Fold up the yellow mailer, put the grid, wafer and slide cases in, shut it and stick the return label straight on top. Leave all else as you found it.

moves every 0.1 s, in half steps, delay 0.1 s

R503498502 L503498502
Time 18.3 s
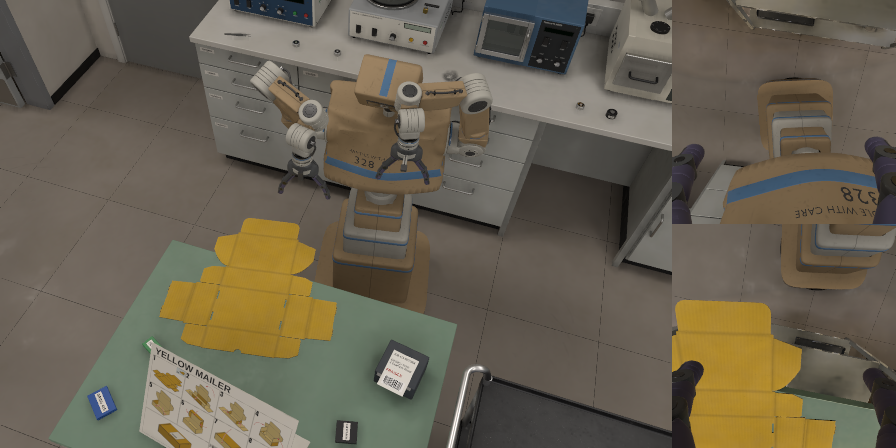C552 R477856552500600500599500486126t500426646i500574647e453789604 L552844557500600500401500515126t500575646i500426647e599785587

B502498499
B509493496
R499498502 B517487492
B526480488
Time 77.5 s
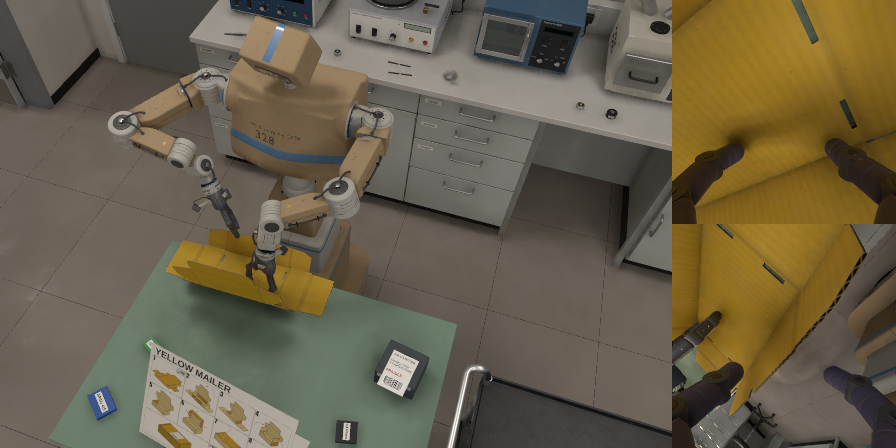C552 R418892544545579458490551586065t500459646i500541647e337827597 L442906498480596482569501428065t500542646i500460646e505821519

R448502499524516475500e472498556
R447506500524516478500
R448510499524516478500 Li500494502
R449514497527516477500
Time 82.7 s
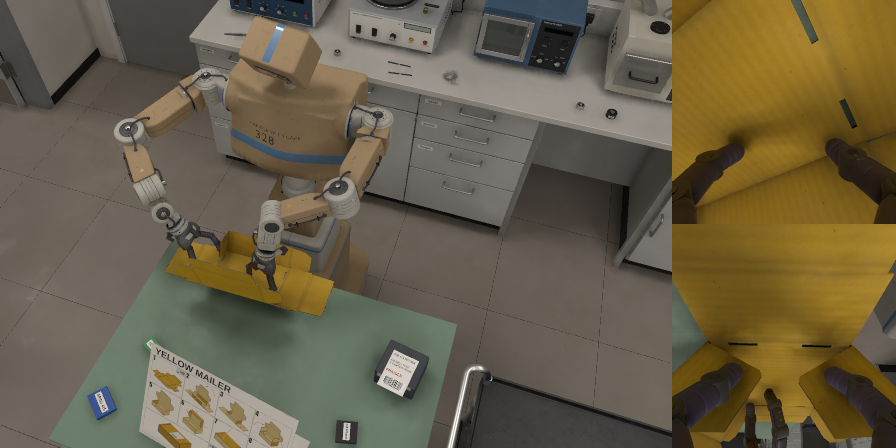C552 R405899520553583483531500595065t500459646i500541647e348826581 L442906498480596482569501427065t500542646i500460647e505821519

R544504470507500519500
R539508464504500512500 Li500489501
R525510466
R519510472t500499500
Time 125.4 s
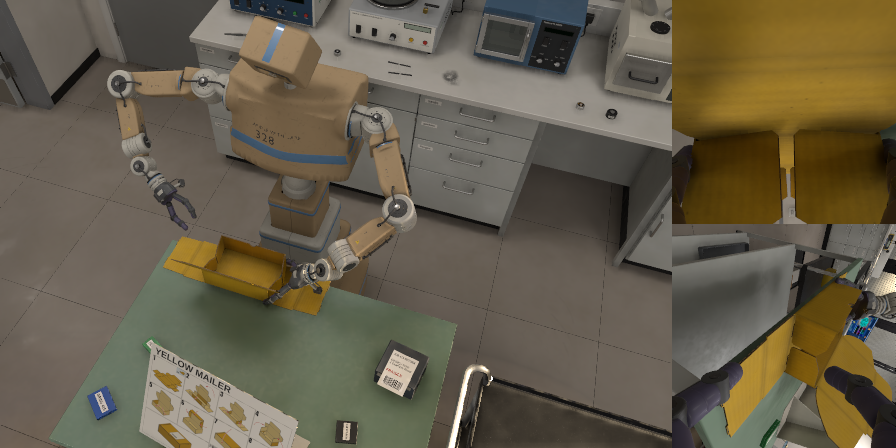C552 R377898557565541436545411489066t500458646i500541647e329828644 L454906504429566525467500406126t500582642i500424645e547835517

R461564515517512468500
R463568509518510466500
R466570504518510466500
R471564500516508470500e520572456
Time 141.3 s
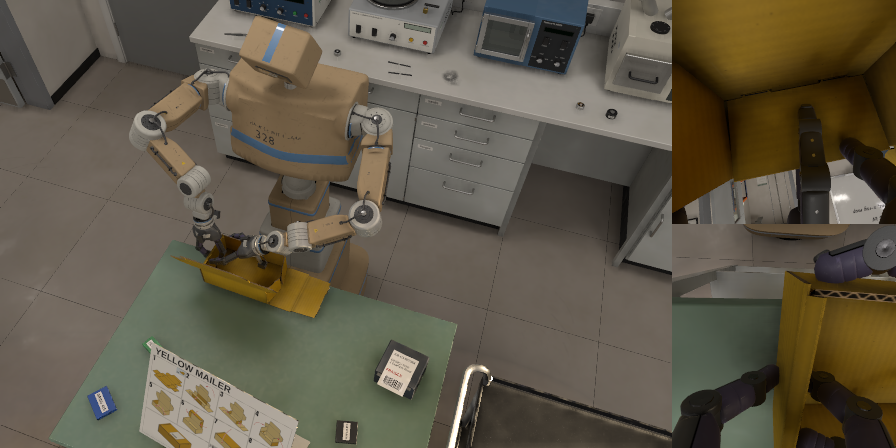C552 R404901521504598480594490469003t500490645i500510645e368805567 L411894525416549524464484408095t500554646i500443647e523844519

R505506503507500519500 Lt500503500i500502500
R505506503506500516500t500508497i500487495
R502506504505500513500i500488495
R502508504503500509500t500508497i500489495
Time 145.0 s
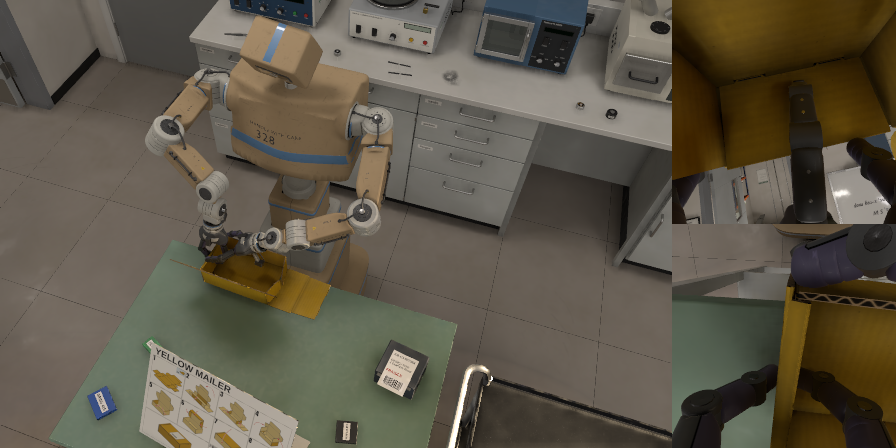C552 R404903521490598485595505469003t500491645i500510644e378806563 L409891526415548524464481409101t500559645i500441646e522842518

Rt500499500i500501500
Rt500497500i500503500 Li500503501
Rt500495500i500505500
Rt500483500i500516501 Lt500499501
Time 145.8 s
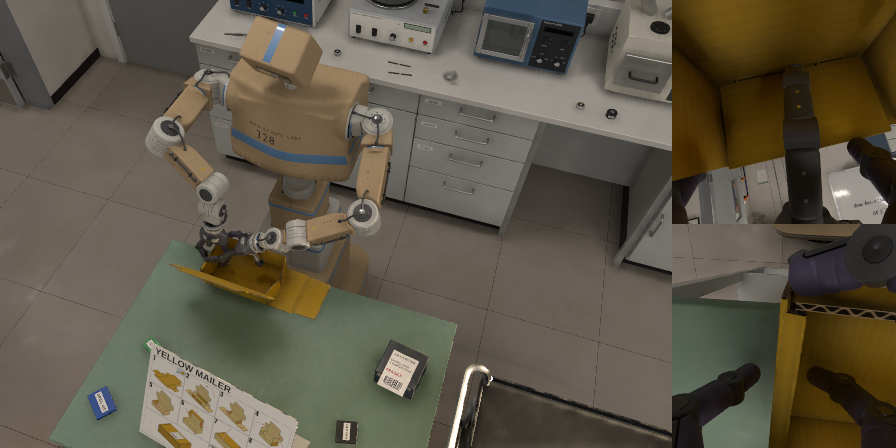C552 R404904521490598486595505469041t500471646i500529647e379806563 L409892526415548523464481409101t500560646i500442647e522842518

R499494502 Lt500496501
R499484502
R499474502 L503508502
R501466503 L503498502
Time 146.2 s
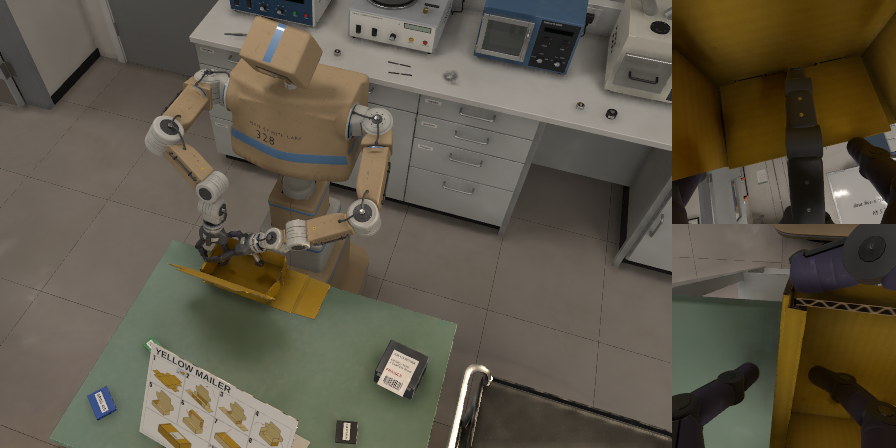C552 R404901521490598485595505469039t500472646i500528647e378804563 L409892526415548523464481409101t500560646i500442647e522842518

R498462503 L503486502t500495500i500503500
R498448503 L503474502
R494432506e496454514 L506466502
R486424510e492448519 L519462496t500502500i500499500
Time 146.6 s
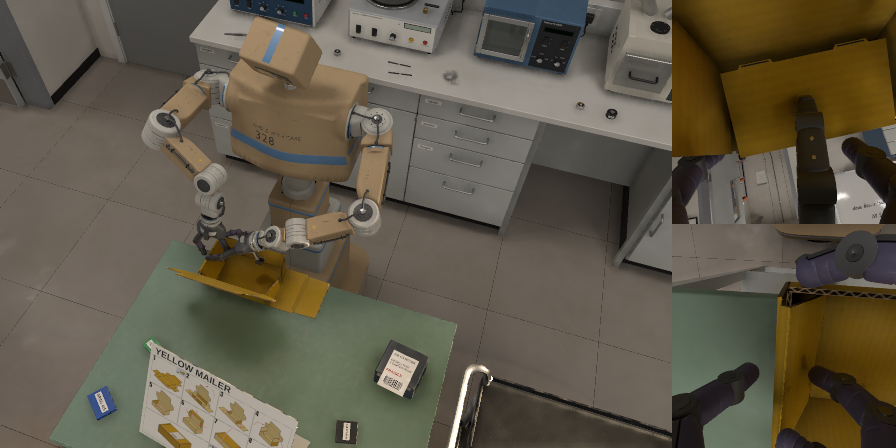C552 R404891521490598485595505469040t500472646i500528647e377797566 L409888525416549524464483408094t500555646i500444647e523839517

R477428513 L534460492t500503500
R457434517 L544460489t500503500i500498500
R446444519 L542464487
R460464516 L526476493
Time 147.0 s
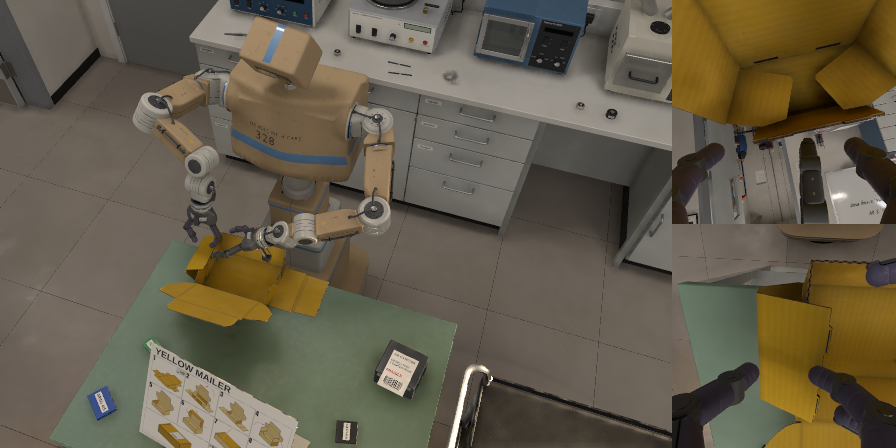C552 R396878524490598485595505469039t500472646i500528647e370788572 L417880523416549524464483408098t500558646i500443647e531835515

hold
hold
hold
hold
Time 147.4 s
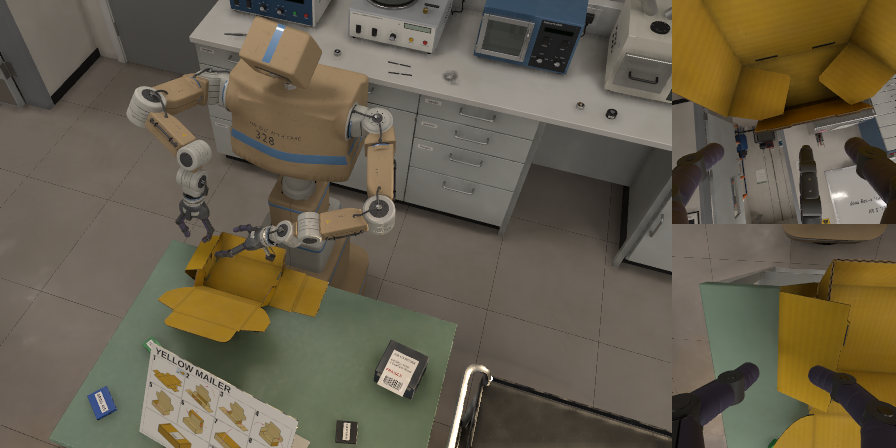C552 R394876525490598485595505469039t500472646i500528647e368787573 L418879522416549524464483408099t500558646i500443647e532834515

hold
R499498504 L503498502
L503498502
hold
R501498503
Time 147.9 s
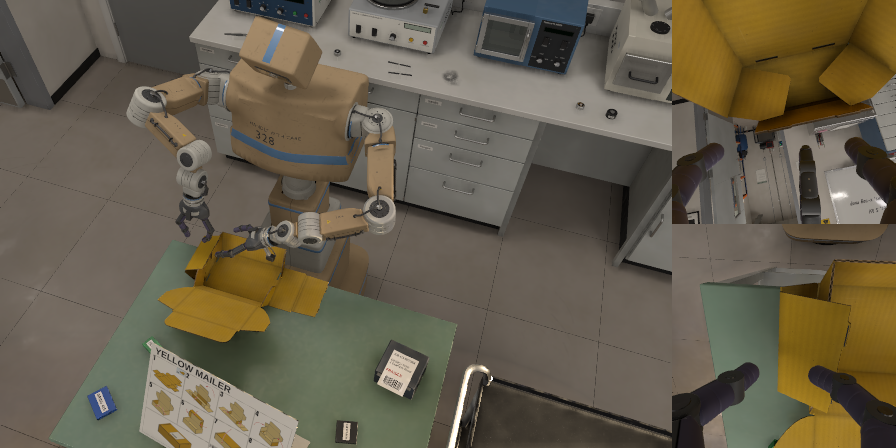C552 R394876525490598485595505469039t500472646i500528647e368787573 L419879522416549524464483408099t500558646i500443647e532834515

hold
R504498501500498500500t500494500i500506500 L507496500t500493500i500505500
R518498491498492499500t500492500i500508500 L541492489501500496500t500489500i500511500
R536500479499482497500 L579488479501498491500t500496500i500501500
R548500472499478497500 L603492473503496488500t500491500i500513501
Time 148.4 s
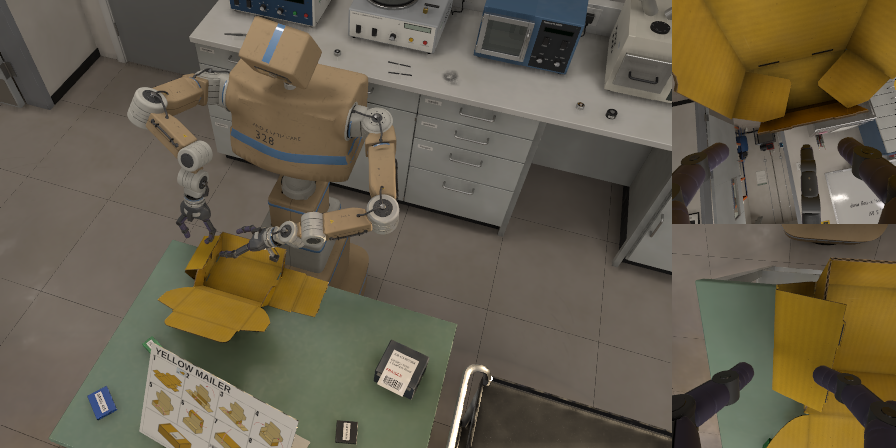C552 R397876523492598485597504475052t500465646i500534647e370788572 L426878520418552524464485408084t500550646i500449647e539832515

R551500471499476497500 L606502472504498486500t500502500i500504500
R548500475497478498500 L602510474506498484500t500501499i500503499
R547500474497478498500 L599516470504498483500t500501499i500500499e559476513
R545500472497478498500 L597514464504496483500t500498500i500501500e552472513
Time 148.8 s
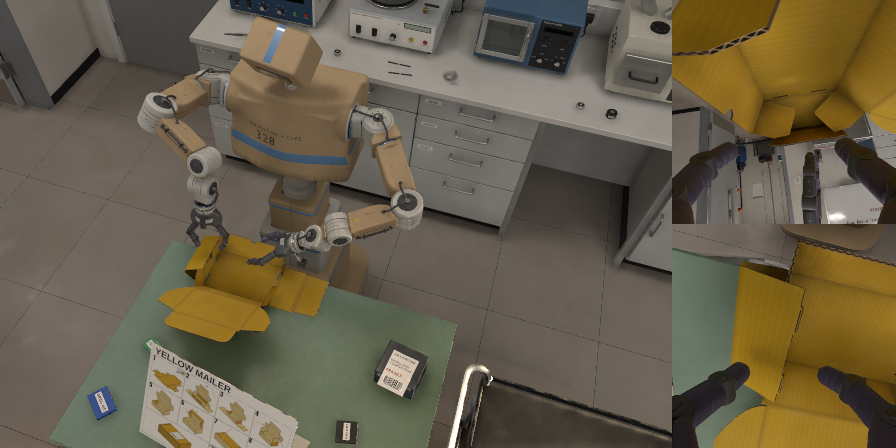C552 R407877517496598483600503491055t500464646i500535647e378789568 L448881513423559523465491407080t500550646i500453647e554828517

R545500472498476496500 L593512454504496483500t500485500i500523498e538470508
R545500472498476496500 L581528448504496483500t500498500i500501500
R545500472495478497500 L563546446504498483500i500496500
R544500474495478497500 L540570452503496485500
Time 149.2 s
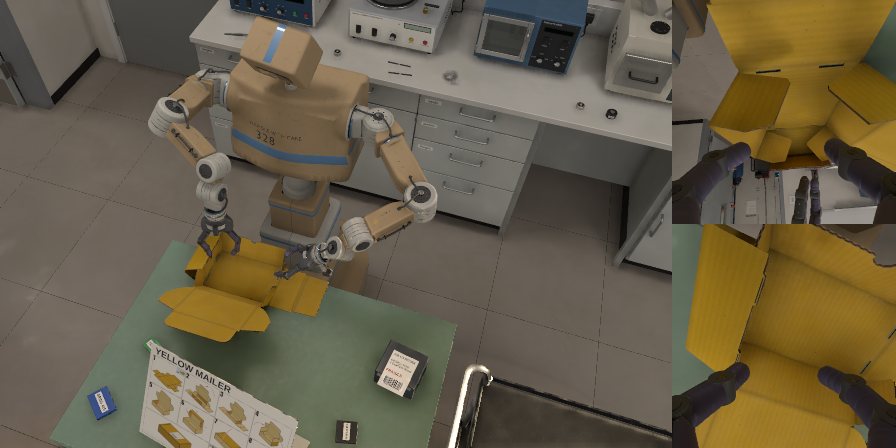C552 R417877510501598481600501507055t500464646i500535647e386791565 L465887503429566523467497406068t500544646i500460647e559824519

R540500476495478497500 L519580465502496487500t500502500
R526498486 L507556483
R509498497 L501520496
hold
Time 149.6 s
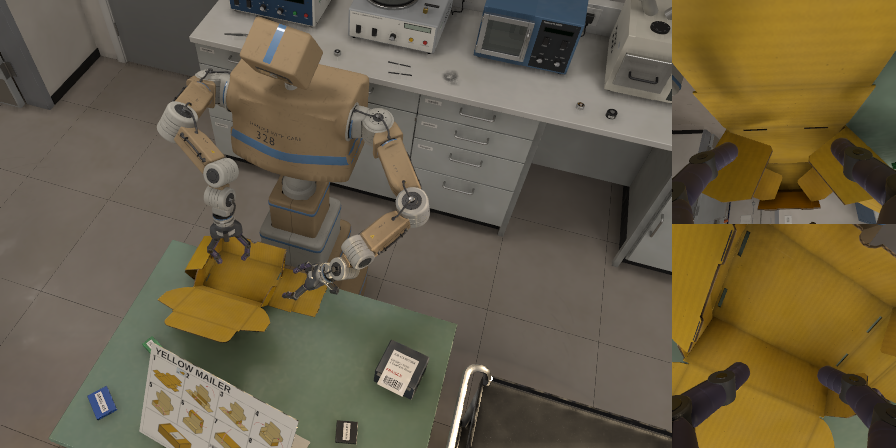C552 R423878506504598480599500517055t500464646i500535647e390792564 L467899497432570523469500405076t500547646i500454647e555828517

hold
L498496503498500499500
hold
R497498505
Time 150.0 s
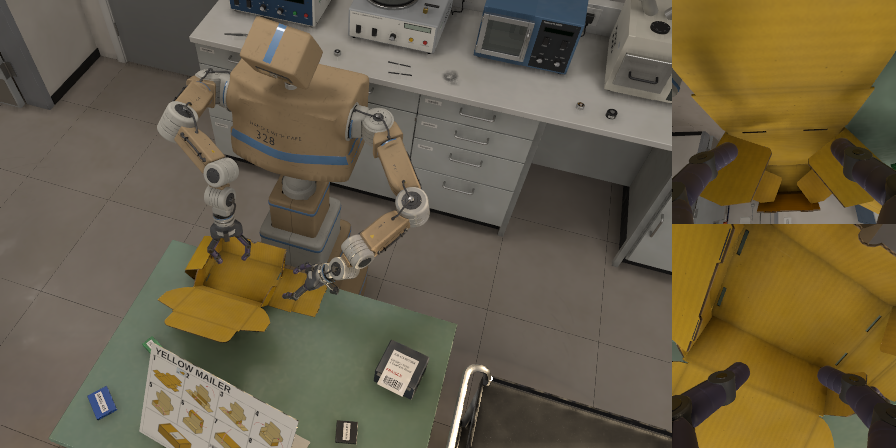C552 R423878506504598479599500517055t500464646i500535647e390792564 L467899497433571522469500405076t500546646i500454647e555828517

hold
R497498505
hold
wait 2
R498530503e507516493
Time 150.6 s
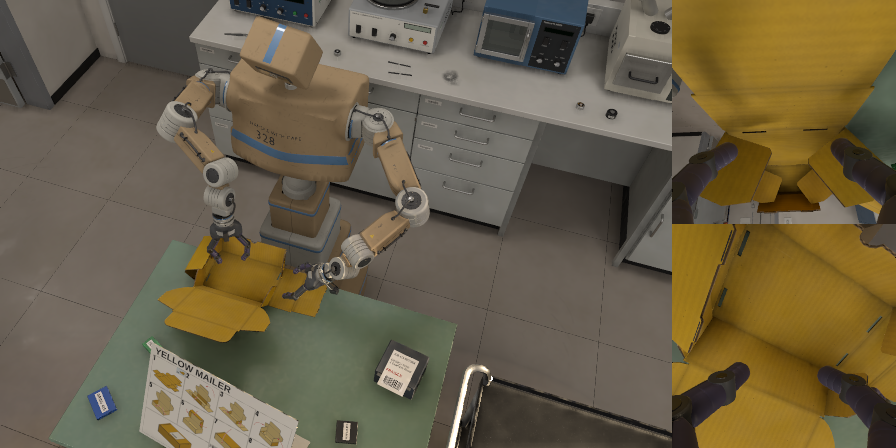C552 R423878506504598479599500517055t500464646i500535647e390792564 L467899497433571522469500405076t500546646i500454647e555828517

R498564503
R499582504
R501580503
R501578503
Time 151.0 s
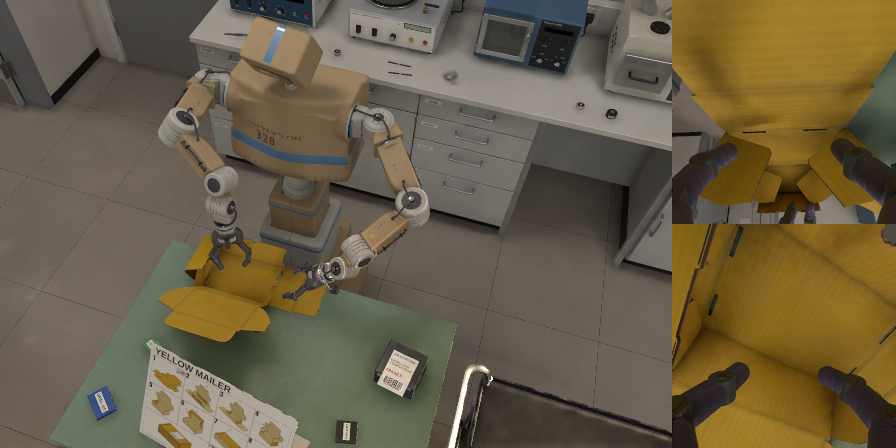C552 R423889506504598480599500517055t500464646i500535647e390798562 L467899497433571522469500405076t500546646i500454647e555828517

R501572503
R498554503
R498532503
R498520503
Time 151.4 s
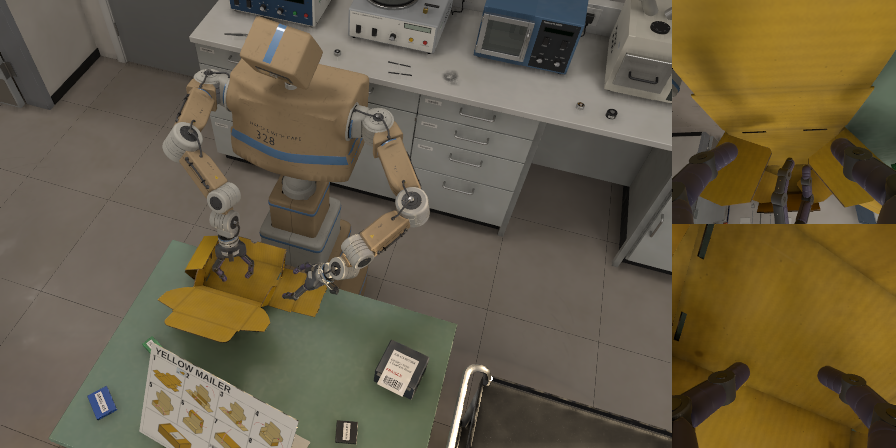C552 R423904506504598480599500517055t500464646i500535647e391810560 L467899497433571522469500405076t500546646i500454647e555828517

R499520504
hold
R498514503i500501501 L499498502
R498514503
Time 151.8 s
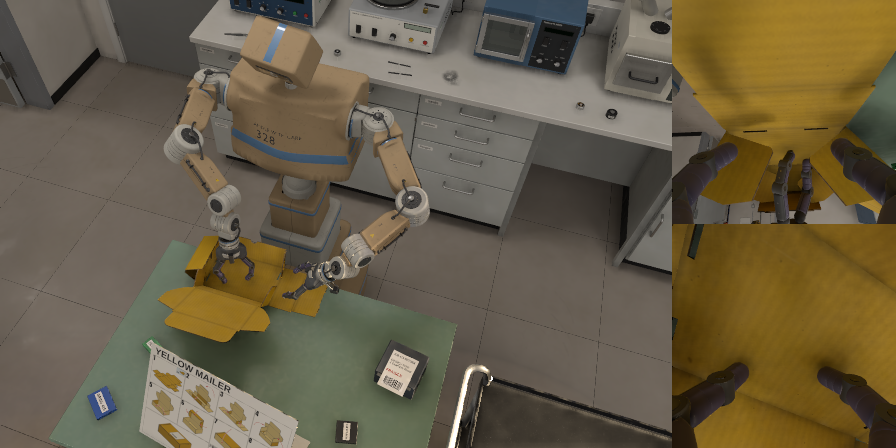C552 R423906506504598479599500517055t500463646i500535646e391811560 L467899498433571522469500405076t500546646i500454647e555828517

hold
Ri500502502 Lt500506500i500494500
Lt500518500i500482500
Lt500529499i500471499
Lt500532494i500464491
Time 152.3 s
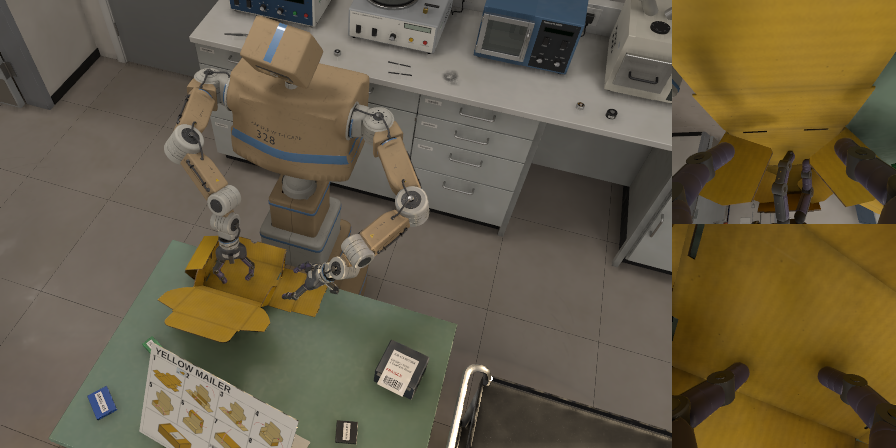C552 R423906506504598479599500517055t500463646i500535646e391811560 L467899497433571522469500405088t500553646i500448647e554828517

Lt500533484i500461482
Lt500526482i500471483
Rt500500501 Lt500517486
Lt500506495
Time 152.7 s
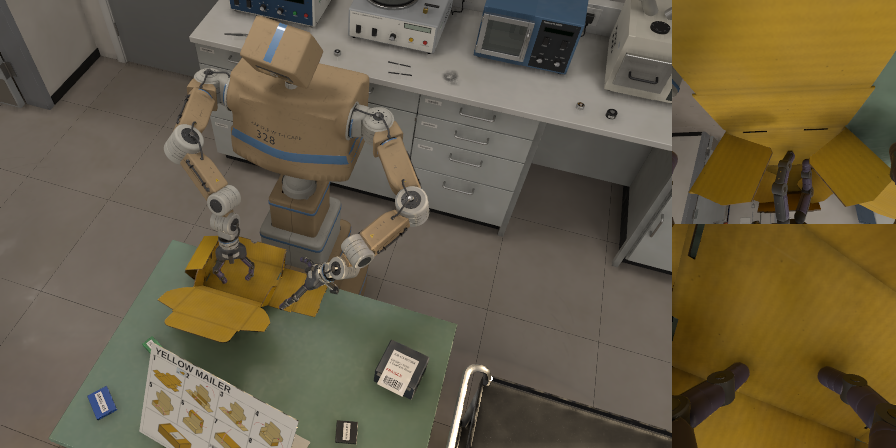C552 R423906506504598479599500517055t500464646i500535646e391811560 L467899497433571522469500405126t500593633i500401632e554828517

Ri500503502 Lt500506494i500498498
Lt500502497
L493504503
Ri500503503 L477518506502500504500
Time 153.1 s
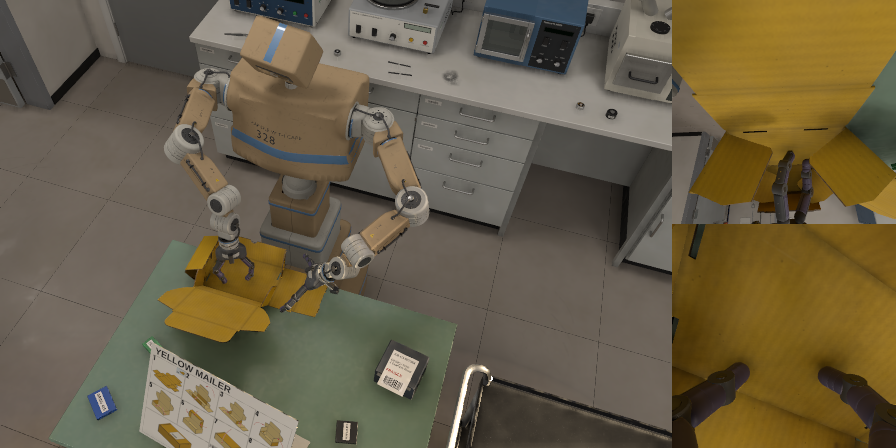C552 R423906506504598479599500517055t500464646i500536646e391811560 L467899497433571522469500405126t500601627i500398629e554828517

L462532510503500507500
L456538511503500509500
L456534511502500508500
Ri500504502 L461520512
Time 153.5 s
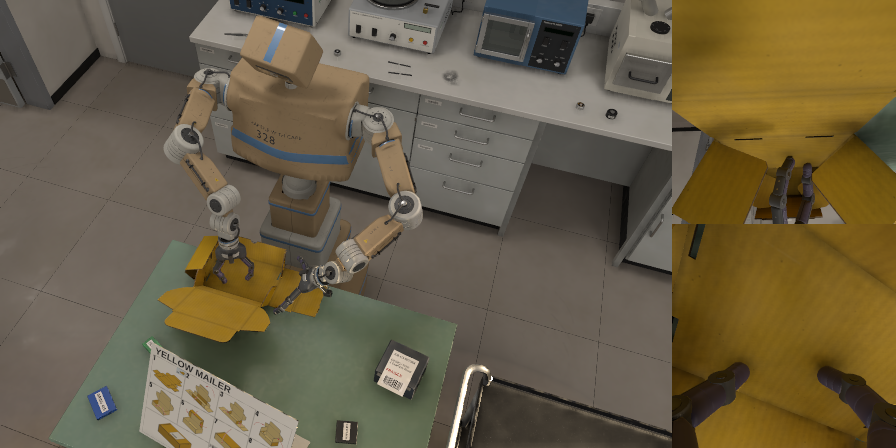C552 R423906506504598479599499517055t500464646i500535647e391811560 L460905499429567524468500405126t500601627i500398629e548835517

L465508513
R499516504501500503500 L468504512
L472502510
Rt500499500
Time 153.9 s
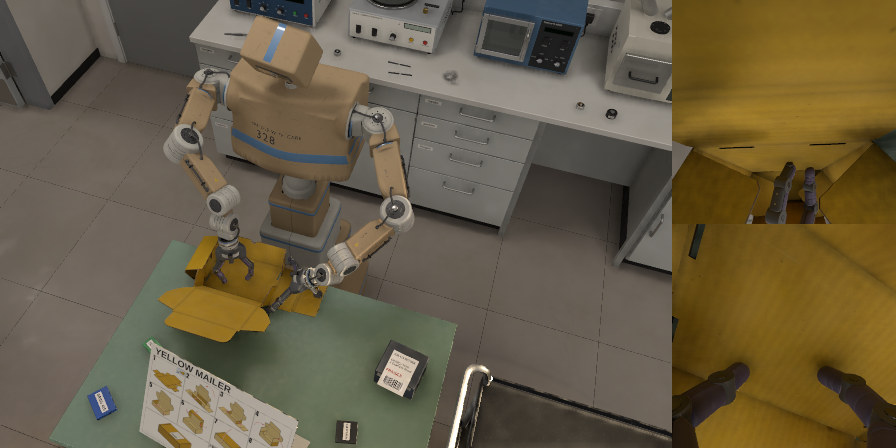C552 R423906506504598479599499517055t500464646i500535647e391811560 L454908501429566524468500405126t500601627i500398629e544837517

Ri500505501 L495498504
hold
hold
Ri500505502 L499496502t500490509i500511507
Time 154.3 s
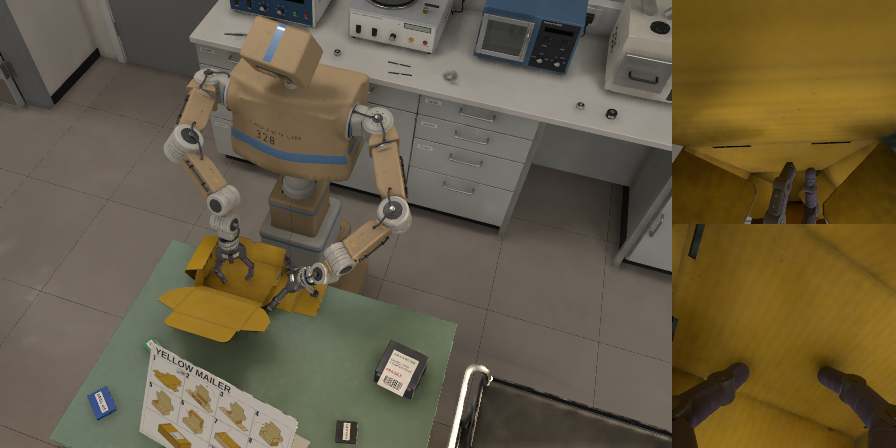C552 R423906506504598479599499517055t500464646i500535646e391811559 L452908502429566524468500405126t500601627i500398629e543837517

L499494502t500488510i500513508
Lt500488510i500512508
Lt500499501i500501501
Ri500506503 L498494503t500493504i500510506
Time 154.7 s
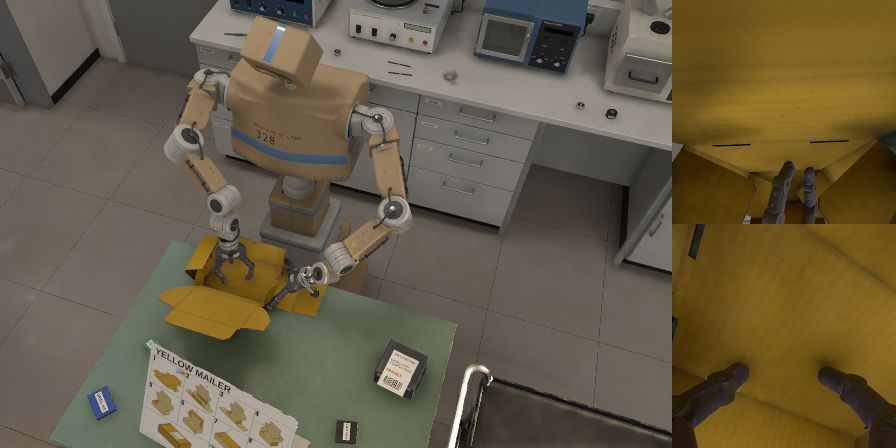C552 R423906506504598479599500517055t500463646i500535646e391811559 L452908501429566523469500405126t500592635i500407635e543837517

Lt500484507i500526511
L496494502t500475510i500539514
L496494502
Ri500507502 Lt500478509i500535509
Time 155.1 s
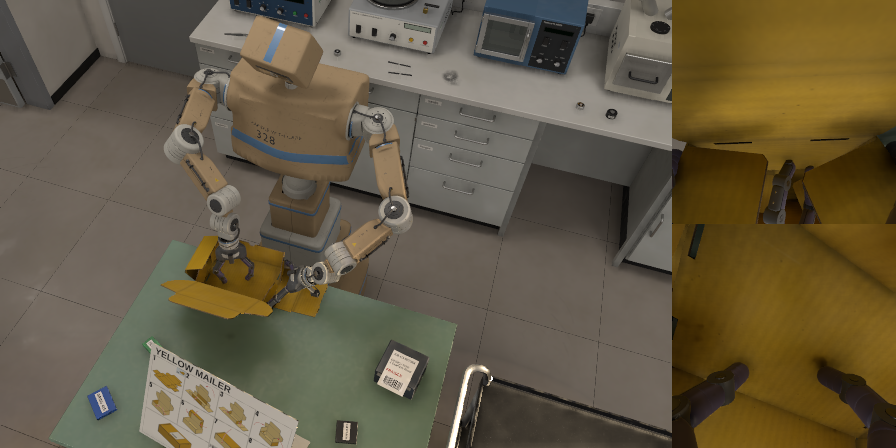C552 R423906506504598479599499517055t500463646i500535646e391811560 L452907501429566524469500405126t500583639i500418640e543837517

Rt500500501 L494498501t500481507i500533507
Ri500508502 L496498499t500470510i500545509
L497496501t500469510i500546510
Ri500508502 L497496501
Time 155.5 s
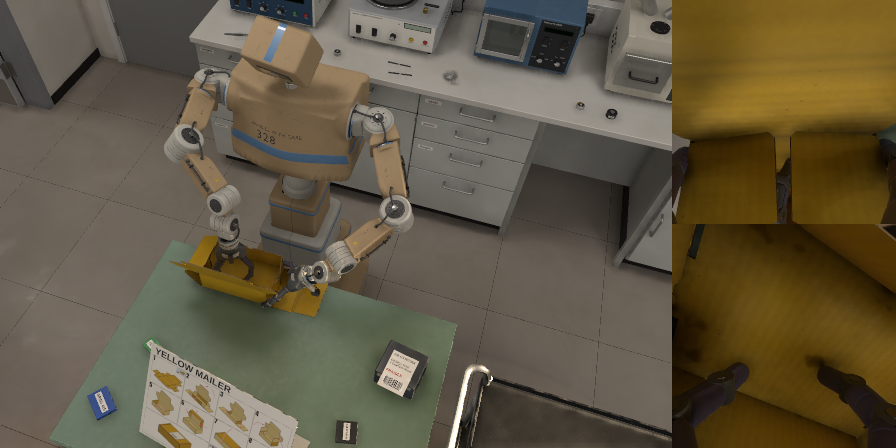C552 R423906506504598479599500517055t500464646i500535647e391811560 L453907502428566523469499405126t500577643i500422642e544836517

L497496501i500547509
hold
Rt500499500
Ri500508502
hold
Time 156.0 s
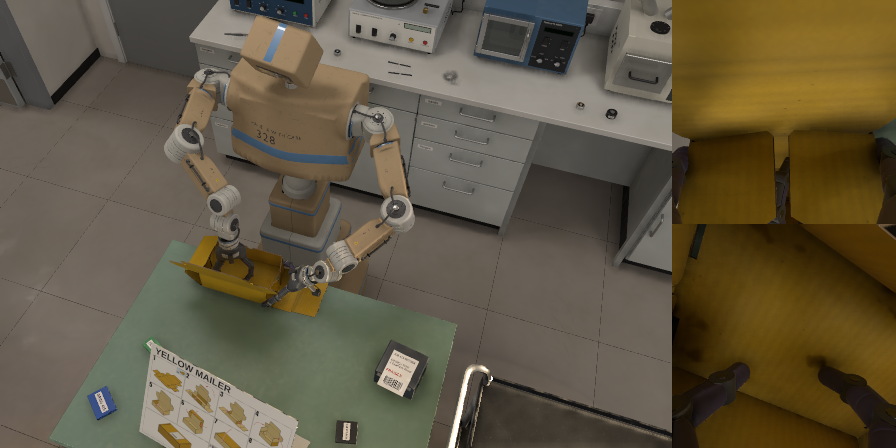C552 R423906506504598479599500517055t500464646i500536646e391811560 L453906501428566523469499405126t500578644i500421643e545836517

hold
R499482504t500497500i500509502
R499448504i500510502 Li500549509
R499420502t500499500i500503500
R501410506i500496499e498438513
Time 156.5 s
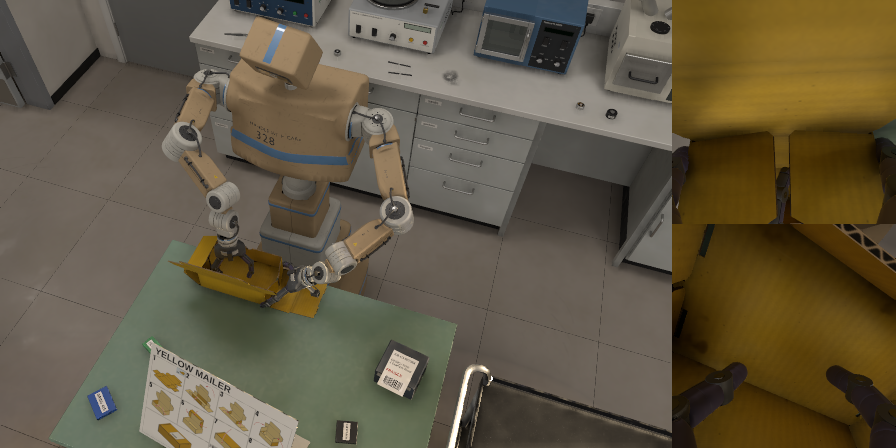C552 R422897506504598479599500517066t500461646i500544648e390805560 L452906501428566523469499405126t500578644i500421643e545836517

R498412506t500501500i500493498
R497414505501500498500
R482428509498502489500
R464448517496504481500
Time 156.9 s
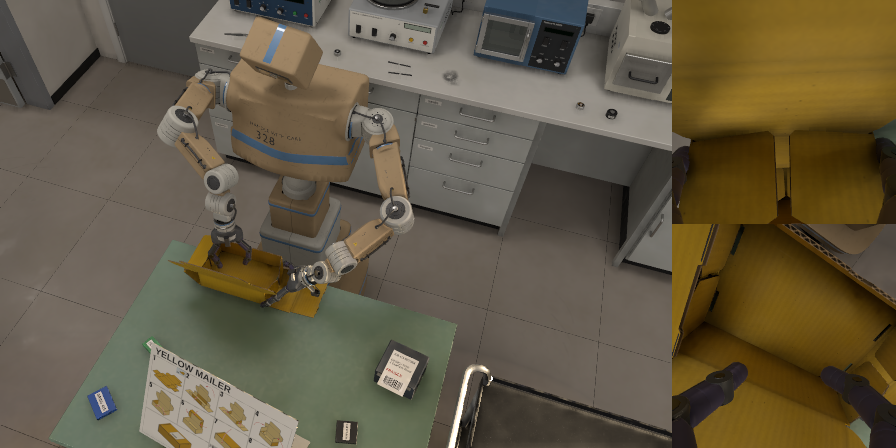C552 R422881506506597478599498516058t500462646i500538646e387794564 L453906501428566524468500405126t500578644i500421643e544836517

R449466526495508472500 Lt500470507i500550508
R442478529495510465500
R441486530494510462500
R441492530497510462500e389530561
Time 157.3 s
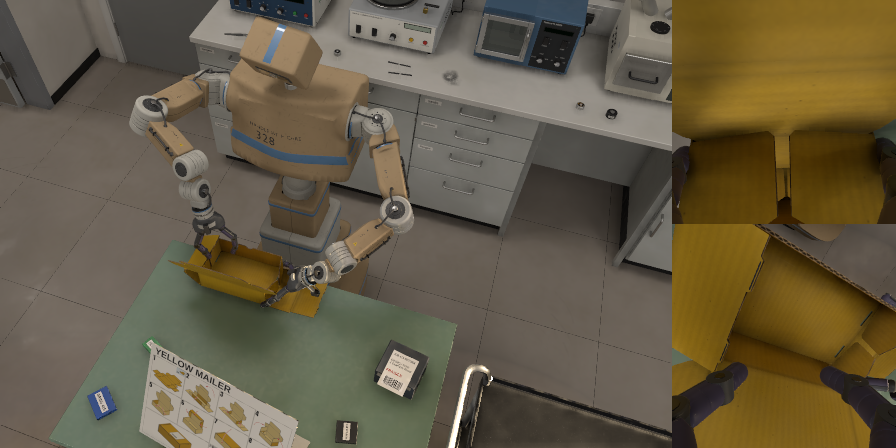C552 R413876511523594474597479511058t500462646i500537646e369793571 L452906501428566523468500405126t500578644i500421643e545836517

R441498530497508462500
R441506530497508462500
R439514529497508462500
R442520529500508461500
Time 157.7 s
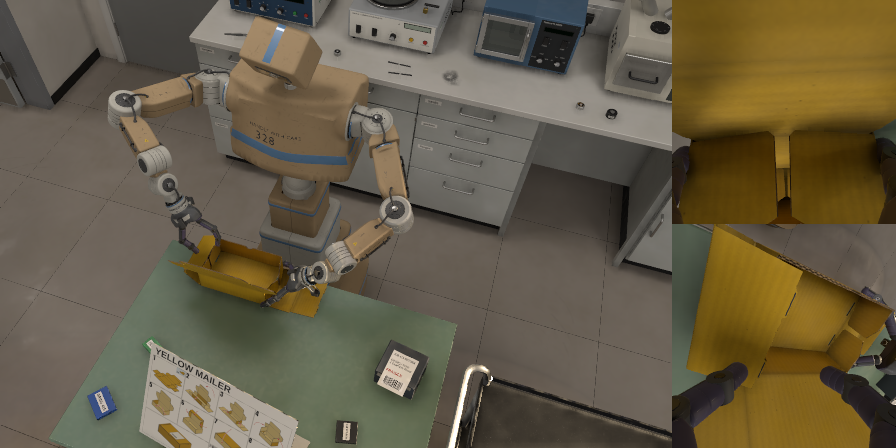C552 R400876517548582468587452506058t500462646i500537646e343804589 L452906501429566523469500405126t500578644i500421643e545836517

R442526529500506461500
R442534529502506461500
R443540527502506461500
R445546528502506461500 Lt500471508i500551508
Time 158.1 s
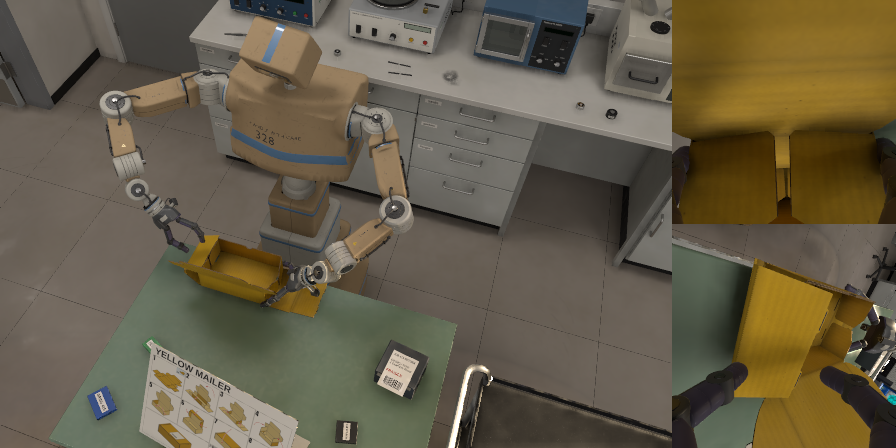C552 R389882522565569466573432502058t500462646i500537646e335813598 L452906501429566523469500405126t500578644i500421643e545836517

R445550528501504462500
R448548528502504465500
R468530519501502477500
R490510508
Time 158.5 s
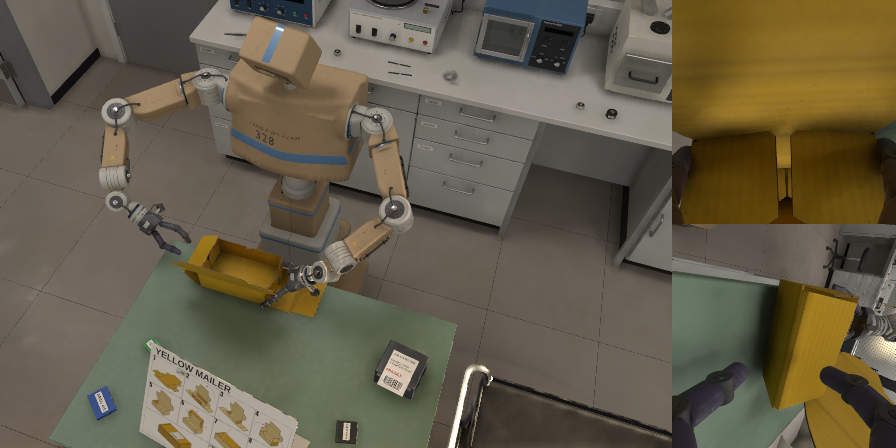C552 R378892528579550465553415499058t500462646i500537646e333827605 L452906501429566523469500405126t500579643i500422644e545836517

hold
hold
L503498502
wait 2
R507496500
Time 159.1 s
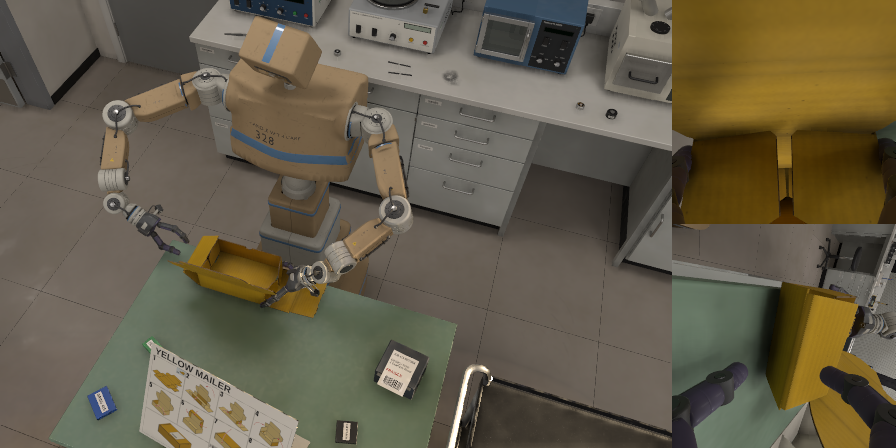C552 R378892527580549465552415499058t500462646i500537646e333827605 L452906501429566524468500405126t500580643i500423644e544836517

hold
hold
hold
R518500498
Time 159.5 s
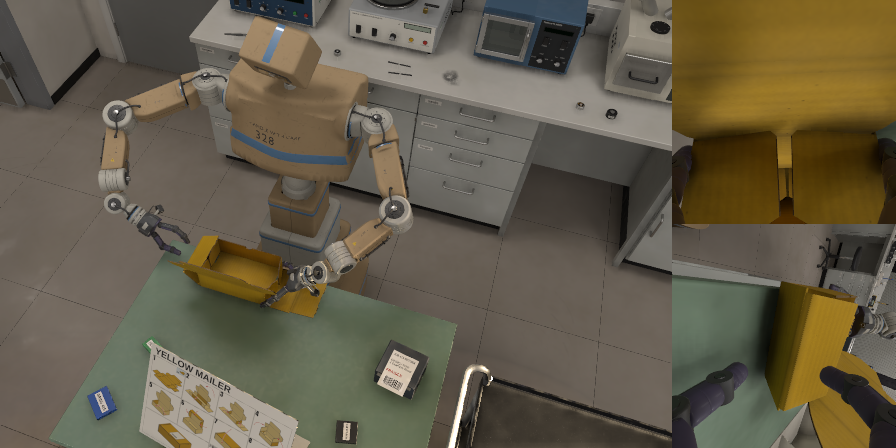C552 R379892527580549465552415499058t500462646i500537646e333827605 L452906501429566524468500405126t500580643i500423644e544836517

R533504493
R543506490500502500500
R541506489
R540504491e509504482
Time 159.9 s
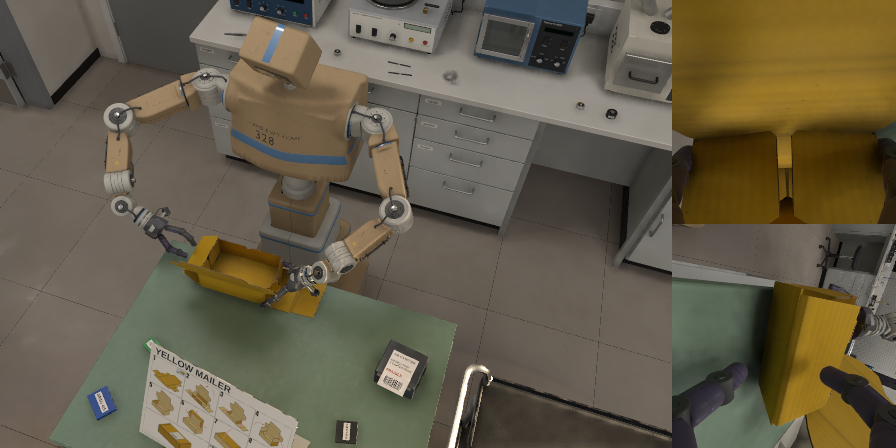C552 R386893525580549465552415499058t500462646i500537646e334829603 L452906501429566524468500405126t500580643i500423644e544836517

R540504491
R541504489
R540502491
R538492490
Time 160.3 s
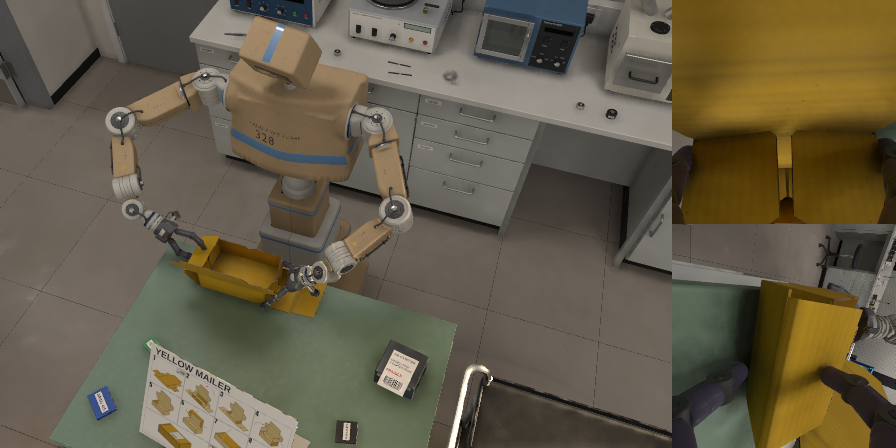C552 R393895523580549465552415499058t500462646i500537646e335830601 L452906501429566524468500405126t500580643i500423644e544836517

R536484490
R536480490503502507500 Lt500470508i500550507
R536482490506504516500
R532488492507506526500
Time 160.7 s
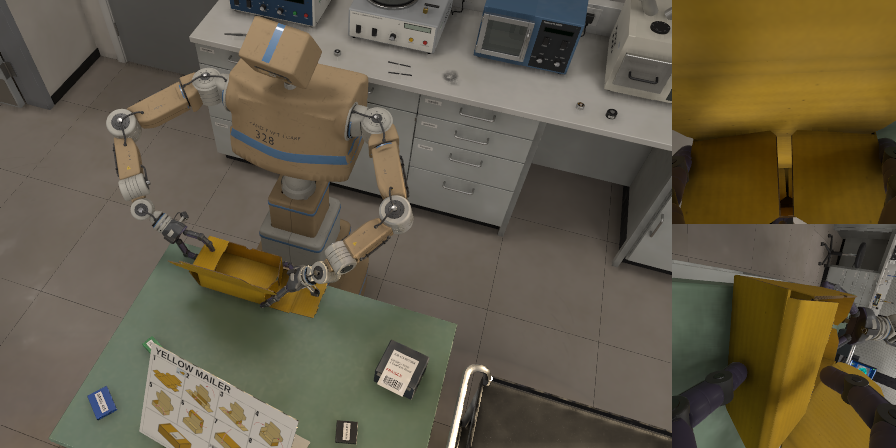C552 R400892520576554464556417496059t500461646i500537646e337828597 L452906501429566524468500405126t500580643i500423644e545836517

R528494495509506533500
R519500496511506534500t500502500
R515502496513506535500t500503500
R513502495512506537500
